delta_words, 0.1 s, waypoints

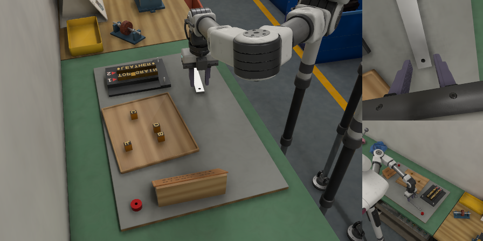R 40 725 957, 0 100 1, 99 0 13, 38. Base. Camera 772, -2 68 73, 100 3 0

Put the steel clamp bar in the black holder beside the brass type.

R left 1 down 18 tipaway 0 close 3 B499500500
